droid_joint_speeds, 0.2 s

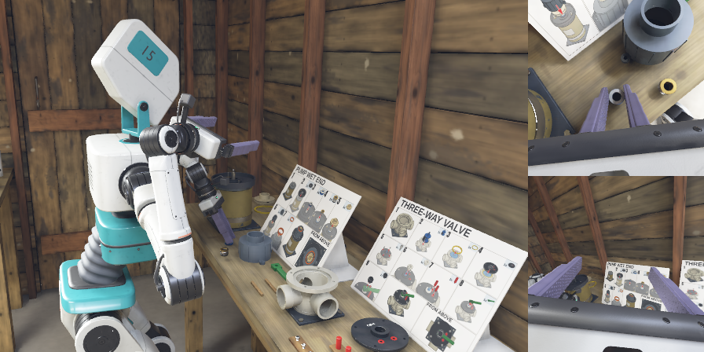R joints 7 63 88 129 -55 92 33, 250 -337 463, 82 56 -7, 51 -79 -33, 128. L joints 79 35 -92 133 -128 79 68, 385 36 24, 39 -25 -89, -54 -84 0, 29. Torso joints 284. Base. Camera -159 -1420 656, 40 88 -25, 91 -41 2

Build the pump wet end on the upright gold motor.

[0.00, 0.00, 0.00, 0.00, 0.00, 0.00, 0.00, 0.00, 0.08, -0.05, 0.09, 0.03, 0.13, 0.11, 0.07, 0.85, 0.000, 0.000, 0.000, 0.00]
